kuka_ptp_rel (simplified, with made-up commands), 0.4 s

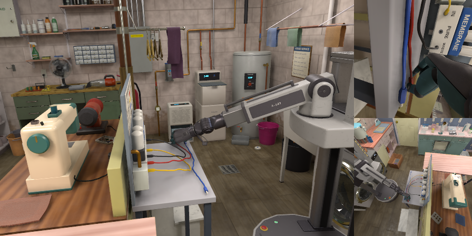R joints 12 69 86 -45 -7 -19, 742 -184 9, 42 -70 -57, 87 50 3, 5, tips 12 30 122, 15 65 122, 6 36 87, -8 31 79, -18 32 71. Torso joints 699. Base. Camera 727 1209 591, 0 -96 -30, -100 1 -4

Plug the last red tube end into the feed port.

PTP_REL {A1 0.03, A2 0.03, A3 -0.4, A4 0.40, A5 0.00, A6 -0.41}
GRIP(0.2)
SET_thumb({thumb_x -0.3, thumb_y 3.8, thumb_z 0.1})
SET_index({index_x 0.3, index_y 1.1, index_z 0.7})
